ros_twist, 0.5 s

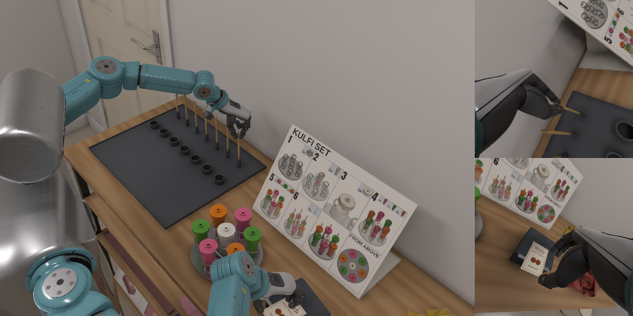R 444 -318 150, 0 0 -100, 98 -19 0, 55, tips 15 12 124, 21 82 125, 4 82 126. L 674 258 142, 0 0 -100, -95 31 0, 0, tips 15 -37 125, 17 -54 126, 6 -44 72. Base. Camera 99 -749 1083, 37 65 -67, 87 -49 1

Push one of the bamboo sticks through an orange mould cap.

right_twist: {linear: {x: 0.000, y: 0.000, z: 0.000}, angular: {x: 0.00, y: 0.00, z: 0.00}}
right_gripper: {position: 0.056}
right_thumb: {thumb_x: 0.000, thumb_y: 0.000, thumb_z: 0.000}
right_index: {index_x: 0.000, index_y: 0.000, index_z: 0.000}
right_middle: {middle_x: 0.000, middle_y: 0.000, middle_z: 0.000}
left_twist: {linear: {x: 0.000, y: -0.004, z: 0.001}, angular: {x: 0.00, y: 0.00, z: 0.00}}
left_gripper: {position: 0.000}
left_thumb: {thumb_x: 0.001, thumb_y: 0.002, thumb_z: -0.001}
left_index: {index_x: 0.000, index_y: 0.000, index_z: 0.000}
left_middle: {middle_x: 0.000, middle_y: 0.000, middle_z: -0.002}
cmd_vel: {linear: {x: 0.000, y: 0.000}, angular: {z: 0.000}}
